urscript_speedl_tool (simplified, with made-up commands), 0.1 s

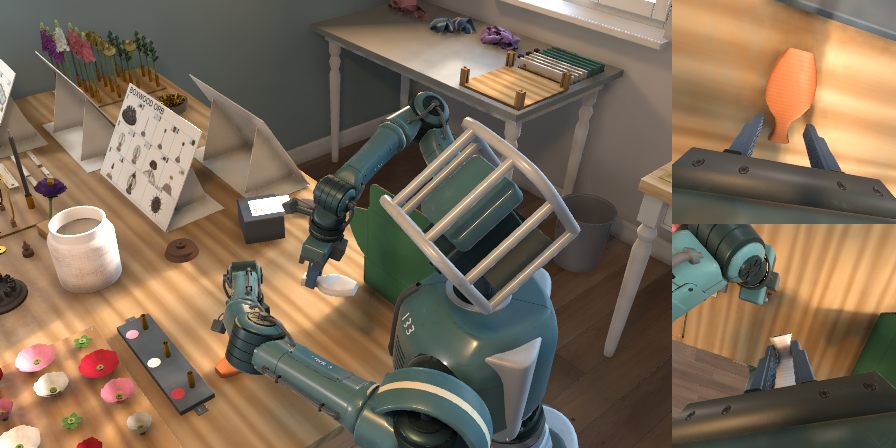R -45 872 1059, -20 98 7, 35 0 94, 21. L -185 1092 1077, 0 100 0, -64 0 77, 56. Base. Camera 1109, 0 57 82, 100 0 0

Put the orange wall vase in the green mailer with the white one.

right: speedl(in_tool([0.000, 0.000, 0.000, 0.00, 0.00, 0.00]), a=5)
right: rq_move(228)
left: speedl(in_tool([-0.003, 0.000, 0.006, 0.00, 0.00, 0.00]), a=5)
left: rq_move(217)
set_base([0.000, 0.000, 0.00])
